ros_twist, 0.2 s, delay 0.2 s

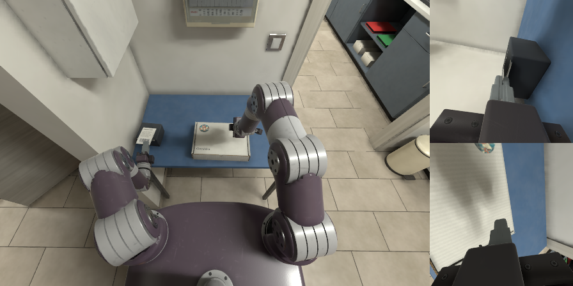R 585 -104 146, 59 9 -80, 81 -3 59, 0. L 523 365 85, 100 10 0, 0 0 -100, 0. Base. Head 0 58. Camera 12 2 915, 53 0 -85, 0 -100 0

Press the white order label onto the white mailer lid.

right_twist: {linear: {x: 0.000, y: 0.000, z: 0.000}, angular: {x: 0.00, y: 0.00, z: 0.00}}
right_gripper: {position: 0.000}
left_twist: {linear: {x: -0.020, y: -0.002, z: 0.020}, angular: {x: 0.00, y: 0.00, z: 0.00}}
left_gripper: {position: 0.000}
cmd_vel: {linear: {x: 0.000, y: 0.000}, angular: {z: 0.00}}
head: {pan: 0.00, tilt: 0.00}
